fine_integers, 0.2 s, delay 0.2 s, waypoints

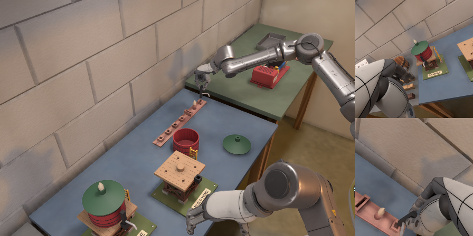R 749 -572 111, 0 0 -100, 93 -36 0, 0, tips 17 39 134, 18 61 135, 7 47 76, -11 43 68. L 556 300 330, 0 0 -100, -100 0 0, 104, tips 9 10 133, 25 -112 135, 6 -113 135, -11 -113 131. Base. Camera 558 683 969, 19 -74 -64, -97 -24 -1
74870,-57248,11066,-25928,-17719,-30,0,1665,3876,13362,1830,6082,13533,707,4700,7604,-1076,4332,6770,55617,30030,33044,22228,-22193,-50,10370,876,995,13308,2488,-11244,13485,650,-11258,13531,-1133,-11320,13130,0,0,0

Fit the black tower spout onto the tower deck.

74158,-50213,16066,-25914,-17721,12,56,1828,5408,12869,2033,4532,12939,711,4710,7096,-1075,4435,6351,55597,30082,33044,22229,-22197,-25,10370,876,995,13308,2488,-11244,13485,650,-11258,13531,-1133,-11320,13130,-41,-4,-1
